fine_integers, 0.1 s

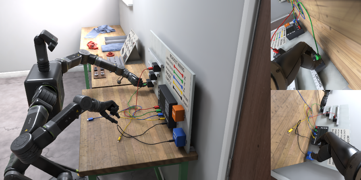R 377 -327 193, 67 -24 -71, 34 94 0, 19, tips 15 23 124, 15 71 125, 7 43 74, -10 40 66, -22 39 59. L 652 332 60, 93 4 -36, 2 99 16, 5, tips 24 -33 123, 15 -62 126, 6 -45 62, -10 -43 56, -22 -42 51. Base. Camera 305 -1442 908, 14 89 -44, 99 -17 -3
37675,-32747,19296,4049,23256,-1651,1901,1522,2333,12395,1504,7142,12545,654,4325,7392,-986,4023,6582,-2166,3924,5909,65223,33208,5986,1274,19360,1452,499,2394,-3350,12313,1523,-6228,12558,645,-4469,6224,-991,-4296,5575,-2160,-4197,5058,0,0,0

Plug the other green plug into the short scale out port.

37753,-32711,19276,4046,23258,-1660,1969,1534,2328,12397,1497,7125,12541,649,4343,7358,-990,4015,6582,-2139,3887,5829,66024,33566,6222,2106,19264,889,0,1958,-6676,10752,2272,-2526,10565,641,-4473,6218,-1004,-4311,5555,-2119,-4200,5051,-4,6,2
